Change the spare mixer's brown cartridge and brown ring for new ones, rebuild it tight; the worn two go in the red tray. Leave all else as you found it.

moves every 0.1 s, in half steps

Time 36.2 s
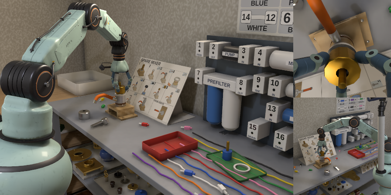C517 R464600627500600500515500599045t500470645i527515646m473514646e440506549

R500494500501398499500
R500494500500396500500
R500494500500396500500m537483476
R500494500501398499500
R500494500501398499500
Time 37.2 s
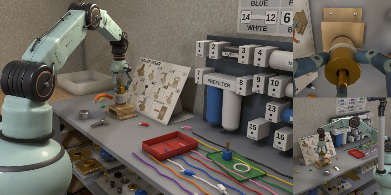C517 R465600627499600500401499486044t500471645i527515646m474515646e440506549

R499494498502398499500
R500494500500398500500
R499494499500406500500
R499494499501440499500
hold
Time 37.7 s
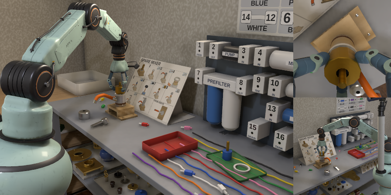C517 R464600627500600500453500412045t500470645i527515646m474515646e440506549

hold
hold
R501498499500502500500t500514495i479489491m521490491
R501500499500504500500t500499500i499500500m501500500
R502500499500510500500t500498500i502501500m498501500
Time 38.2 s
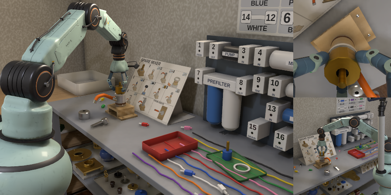C517 R464600627500600500451500413048t500469646i528515646m472516646e440506549

R502500499500520500500t500496500i503502500m497502500
R500500500500554500500t500497500i503502500m497501500
R499502498501592502500
R499502499500606503500m498501500
R500500500499608501500t500498500i501501500
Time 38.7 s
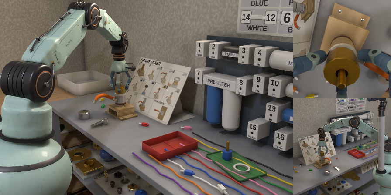C517 R465600627500600500406500465055t500465645i531517646m469517646e440506549

R500500500500610500500t500498501i501502500
R500500500500608500500t500498501m499501500
R500500500499608501500i501501500
R500500500499608501500t500499500
R500500500500608500500t500499500
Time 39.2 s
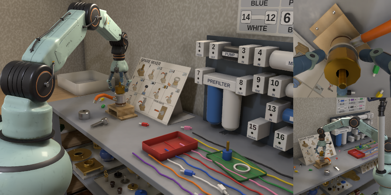C517 R465600627500600500423500563059t500463646i532519646m468519646e440506549

R500500500500610500500
R500500500501608501500
R500500500501608501500
R500500500500610500500
R500500500499608501500
